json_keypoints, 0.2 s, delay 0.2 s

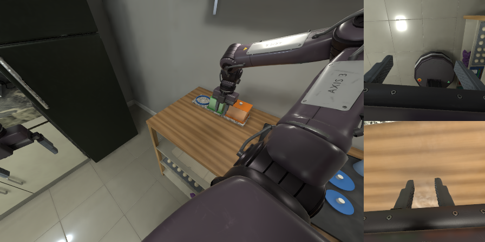R 352 -549 136, 0 0 -100, -99 -12 0, 36. L 588 180 184, 0 0 -100, 0 -100 0, 110. Base. Head -42 44. Camera 117 -57 553, 53 -48 -70, -67 -74 0
{"right": {"points": [352.7, -549.4, 256.2, 380.3, -545.9, 136.1, 324.4, -552.6, 136.3]}, "left": {"points": [587.7, 180.3, 304.3, 587.4, 115.4, 184.3, 587.6, 245.4, 184.4]}, "base": [0.0, 0.0, 0.000], "head": [-0.732, 0.770]}

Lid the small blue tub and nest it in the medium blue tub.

{"right": {"points": [352.6, -549.6, 256.3, 380.0, -546.1, 136.1, 324.2, -552.7, 136.4]}, "left": {"points": [587.3, 180.0, 305.0, 587.1, 115.2, 184.9, 587.3, 245.2, 185.1]}, "base": [-56.0, 5.5, -0.069], "head": [-0.729, 0.770]}
